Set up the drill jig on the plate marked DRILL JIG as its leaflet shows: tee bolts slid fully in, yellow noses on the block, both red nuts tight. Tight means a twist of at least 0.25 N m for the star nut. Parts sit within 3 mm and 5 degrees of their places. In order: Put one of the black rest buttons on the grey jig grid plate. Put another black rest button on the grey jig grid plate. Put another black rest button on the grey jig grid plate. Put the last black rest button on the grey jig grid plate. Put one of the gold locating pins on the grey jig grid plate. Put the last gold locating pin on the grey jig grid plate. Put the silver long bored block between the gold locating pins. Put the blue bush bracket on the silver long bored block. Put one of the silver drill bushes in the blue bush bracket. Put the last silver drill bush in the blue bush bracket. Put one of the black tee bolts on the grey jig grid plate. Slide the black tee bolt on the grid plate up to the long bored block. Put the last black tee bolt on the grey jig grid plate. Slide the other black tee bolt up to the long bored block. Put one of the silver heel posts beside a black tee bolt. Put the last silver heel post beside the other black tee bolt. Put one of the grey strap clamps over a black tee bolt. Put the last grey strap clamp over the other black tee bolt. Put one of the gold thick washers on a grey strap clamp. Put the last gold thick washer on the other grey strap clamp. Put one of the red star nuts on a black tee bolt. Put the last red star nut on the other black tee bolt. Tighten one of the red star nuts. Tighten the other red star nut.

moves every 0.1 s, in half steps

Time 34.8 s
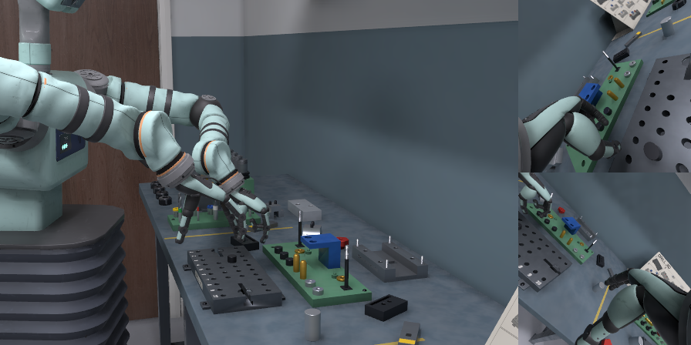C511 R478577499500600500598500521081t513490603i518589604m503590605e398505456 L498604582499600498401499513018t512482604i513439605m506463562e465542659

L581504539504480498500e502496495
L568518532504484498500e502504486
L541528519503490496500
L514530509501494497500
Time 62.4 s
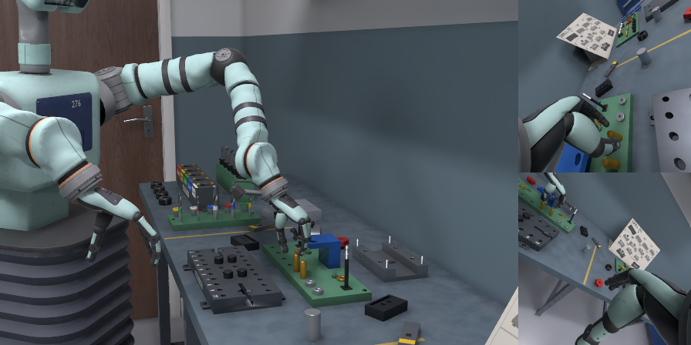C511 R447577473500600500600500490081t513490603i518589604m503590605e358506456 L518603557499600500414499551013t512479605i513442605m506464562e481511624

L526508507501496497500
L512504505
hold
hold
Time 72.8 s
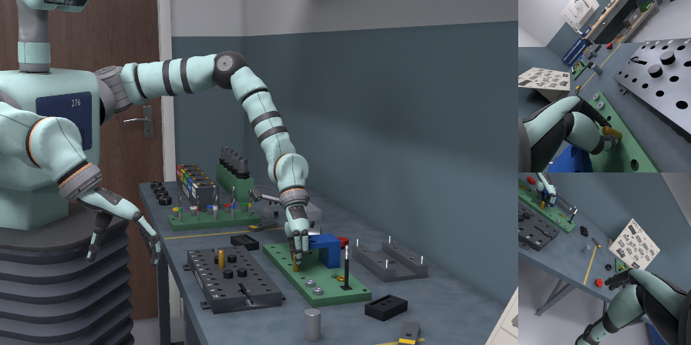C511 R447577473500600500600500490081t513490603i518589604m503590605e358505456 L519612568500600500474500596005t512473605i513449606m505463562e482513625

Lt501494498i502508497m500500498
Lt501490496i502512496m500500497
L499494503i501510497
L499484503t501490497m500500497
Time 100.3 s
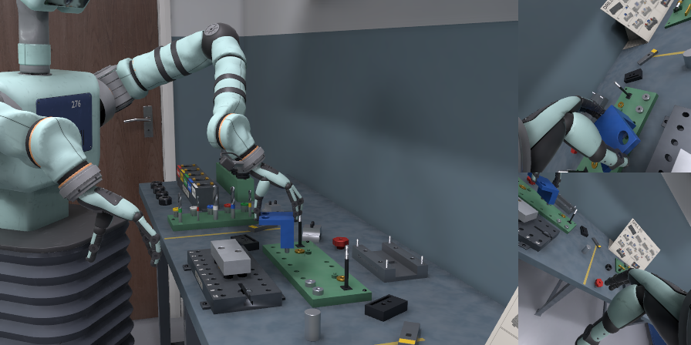C511 R447577473500600500600500490081t513490603i518589604m503590605e358506456 L508586563500600500400500504066t513499605i520421606m505421605e477497623

hold
hold
B500500506
B500500518
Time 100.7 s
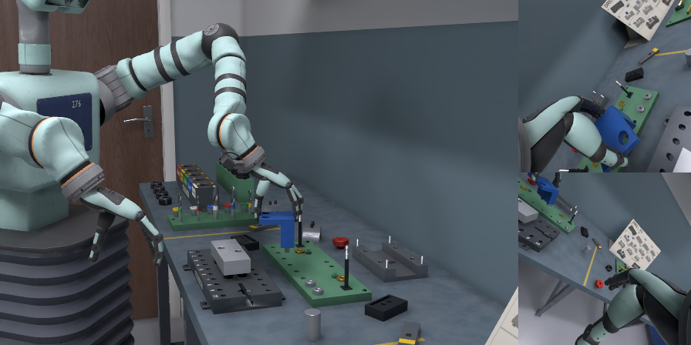C511 R449577474500600500600500492081t513490603i518589604m503590605e358506456 L509586565500600500400500502066t513499605i520421606m505421605e476497624

B500500532
B500500544
B500500554
B500500562
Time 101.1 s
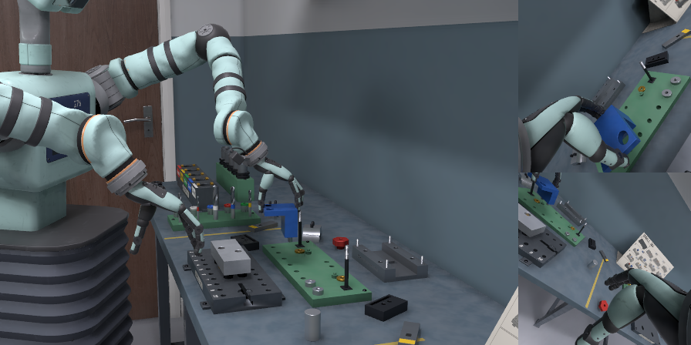C511 R465577486500600500600500506081t513490603i518589604m503590605e376506455 L511586584500600500401500488066t513499605i520421606m505421605e471497637

B500500568
B500500572
B500500574
B500500573
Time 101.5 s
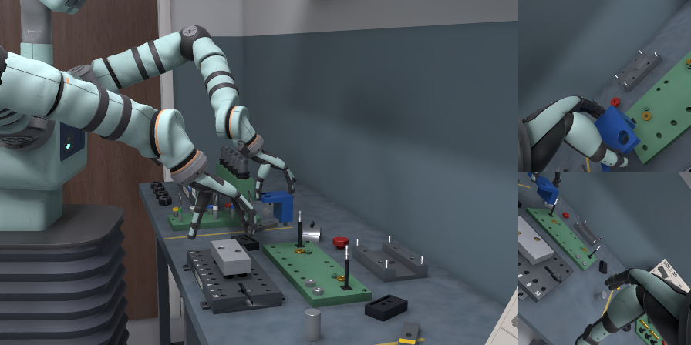C511 R485577508500600500596500528081t513490603i518589604m503590605e404506458 L508586614500600500406500466066t513499605i520421606m505421605e458497656

B500500569
B500500563
B500500555
B500500545
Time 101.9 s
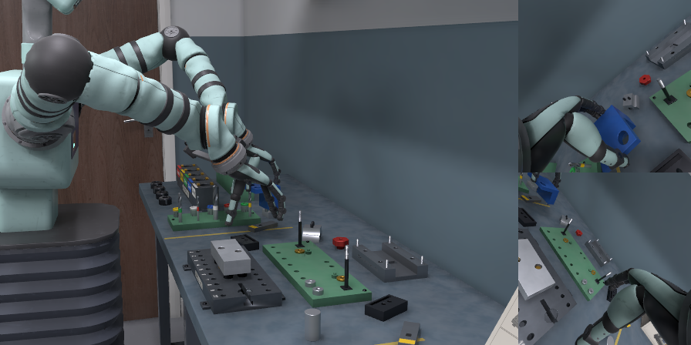C511 R498577530500600500589500546081t513490603i518589604m503590605e429506466 L501586638500600500414500449066t513499605i520421606m505421605e443497670

B500500533
B500500520
B500499508
B498492501
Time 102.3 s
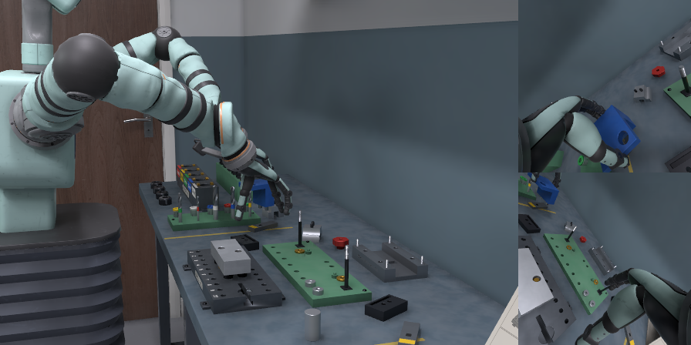C511 R501577536500600500586500550081t513490603i518589604m503590605e437506470 L498586644500600499417500445066t513499605i520421606m505421605e437497675

B495479499
B492466499
B490456499
B488448499
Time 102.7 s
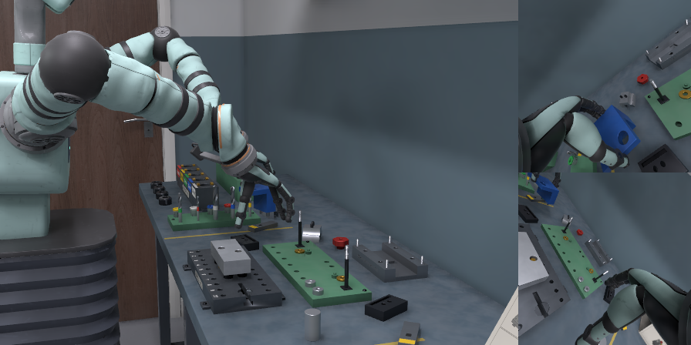C511 R501577519500600499587500550081t513490603i518589604m503590605e437506455 L499586627500600499417500445066t513499605i520421606m505421605e438496660

B487443499
B487443500
B488447500
B490453500
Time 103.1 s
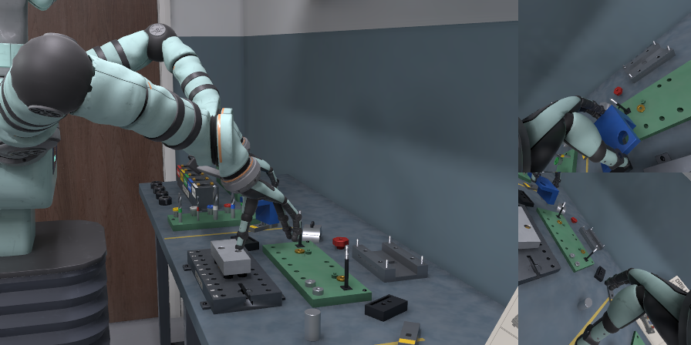C511 R502577492500600500587500550081t513490603i518589604m503590605e439506430 L500586601500600500416500445066t513499605i520421606m505421605e439497635

B492463500
B494475500
B497488500
L496496509
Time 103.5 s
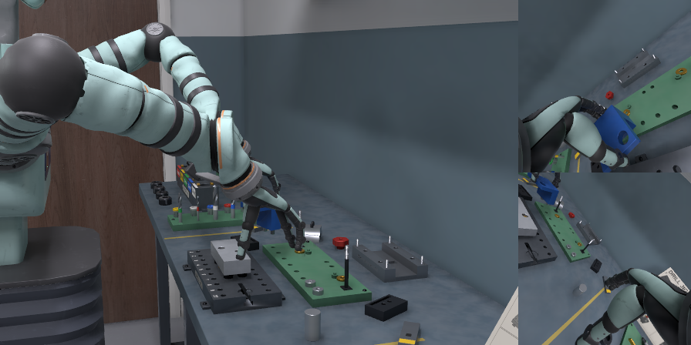C511 R503577483500600500587500550081t513490603i518589604m503590605e440506418 L500586591500600500417500445066t513499605i520421606m505421605e439497624

hold
hold
hold
hold
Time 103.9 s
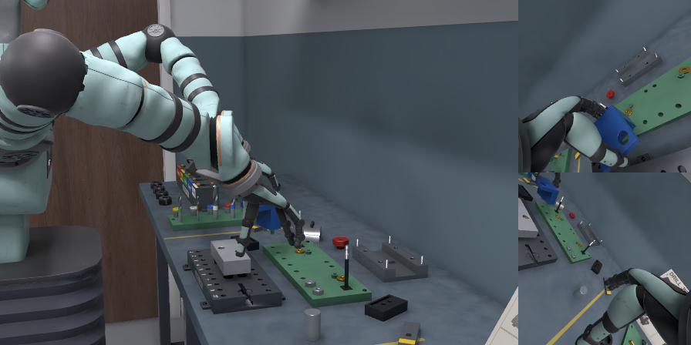C511 R503577485500600500587500550081t513490603i518589604m503590605e439506418 L500586593500600500417500445066t513499605i520421606m505421605e439497623

hold
hold
hold
hold
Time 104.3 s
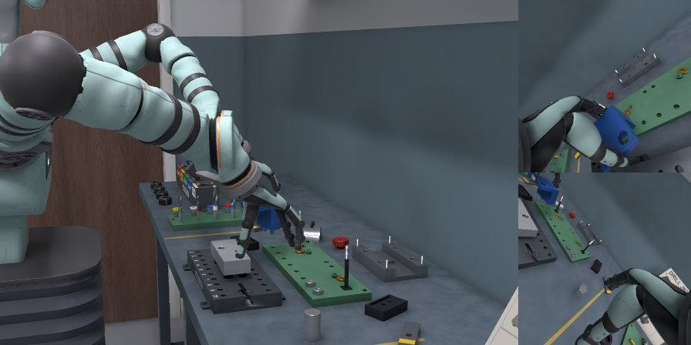C511 R503577484500600500587500550081t513490603i518589604m503590605e439506418 L500586592500600500417500445066t513499605i520421606m505421605e439497623

L488498481500506500500
L478500453500512500500
L468502429502522499500
L460508415500528500500
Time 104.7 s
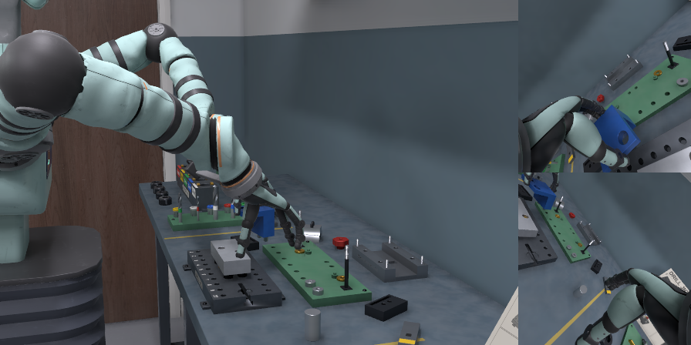C511 R503577484500600500587500550081t513490603i518589604m503590605e439506418 L495588581500600500410500456066t513499605i520421606m505421605e441496619

L459516413500530500500
L465522424499528498500
L475528452499520498500
L487528480498512501500
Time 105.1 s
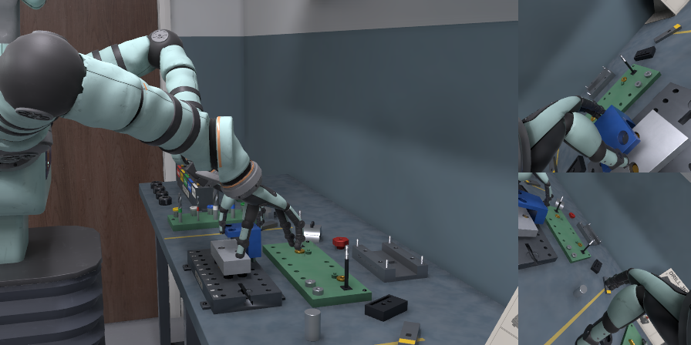C511 R503577484500600500587500550081t513490603i518589604m503590605e439506418 L489594566500600500404500473066t513499605i520421606m505421605e445500612

L494516497
L496502500
hold
hold
